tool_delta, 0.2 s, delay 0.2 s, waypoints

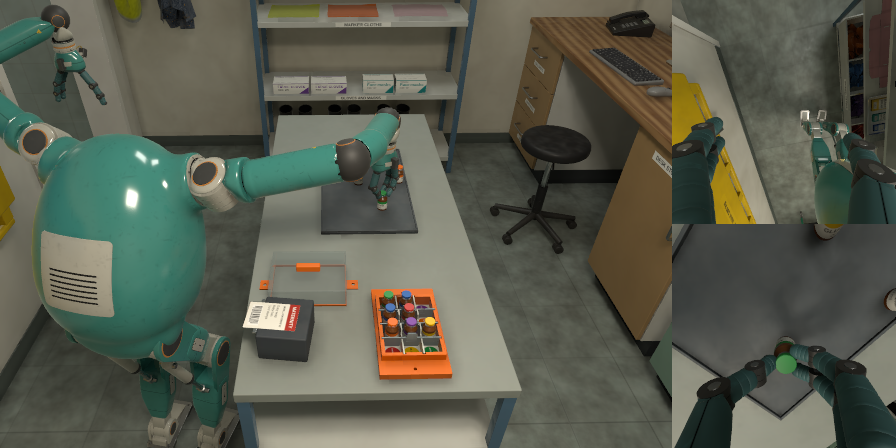R 137 854 1278, 0 100 1, 69 -1 72, 13, tips 0 -16 144, 12 14 146, -12 15 146. L -782 646 1489, 0 100 0, 97 0 -24, 126, tips 0 75 145, 12 -74 147, -12 -74 147. Base. Camera 1772, 0 61 80, 100 0 0

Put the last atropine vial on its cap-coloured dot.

R500500500501499500487t500510496i500493498m500494498 B500500500
